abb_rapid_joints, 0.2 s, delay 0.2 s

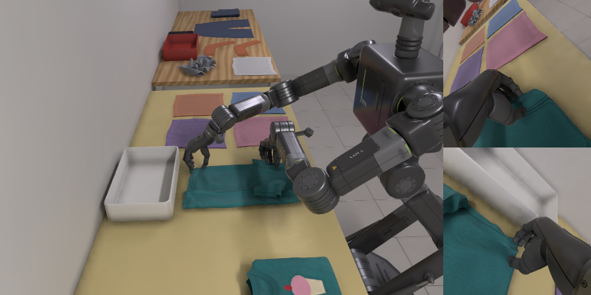R joints 56 23 -60 72 29 -64 45, 624 -145 26, 0 -1 -100, 100 0 0, 28, tips 15 25 124, 21 68 125, 4 68 126, -12 68 122, -27 70 109. L joints 57 9 -84 98 54 -57 4, 330 -151 28, 0 0 -100, -14 99 0, 22, tips 15 -29 124, 21 -65 126, 4 -65 126, -13 -66 122, -28 -68 109. Torso joints 300. Base. Camera 535 998 823, 0 -85 -53, -100 2 -3
T_ROB_R: MoveAbsJ [55.8,23.5,-60.0,72.3,29.2,-63.8,44.9], vmax, fine, tool0;
T_ROB_R: g_MoveTo 27.5;
T_ROB_R: Set_thumb [14.6,25.3,124.3];
T_ROB_R: Set_index [20.9,67.7,125.2];
T_ROB_R: Set_middle [3.8,68.0,125.6];
T_ROB_R: Set_ring [-12.4,68.3,121.7];
T_ROB_R: Set_little [-27.4,70.2,109.3];
T_ROB_L: MoveAbsJ [57.1,9.3,-84.2,97.7,53.5,-56.7,3.9], vmax, fine, tool0;
T_ROB_L: g_MoveTo 21.7;
T_ROB_L: Set_thumb [14.9,-28.6,124.2];
T_ROB_L: Set_index [21.3,-65.3,125.8];
T_ROB_L: Set_middle [4.2,-65.4,125.7];
T_ROB_L: Set_ring [-12.8,-65.7,122.0];
T_ROB_L: Set_little [-27.6,-67.9,109.4];
Set_torso [300.4];
Set_base [0.0,0.0,0.0];

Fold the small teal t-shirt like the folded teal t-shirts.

T_ROB_R: MoveAbsJ [55.5,23.3,-60.1,71.9,28.9,-63.3,45.0], vmax, fine, tool0;
T_ROB_R: g_MoveTo 27.3;
T_ROB_R: Set_thumb [14.8,25.6,124.2];
T_ROB_R: Set_little [-27.2,70.2,109.4];
T_ROB_L: MoveAbsJ [56.7,9.2,-84.4,97.4,53.0,-56.5,4.0], vmax, fine, tool0;
T_ROB_L: Set_thumb [15.5,-28.1,125.0];
T_ROB_L: Set_index [21.2,-65.2,125.8];
T_ROB_L: Set_middle [4.3,-65.3,125.7];
T_ROB_L: Set_ring [-12.7,-65.8,122.0];
T_ROB_L: Set_little [-27.5,-67.9,109.4];
Set_base [0.1,0.0,0.0];
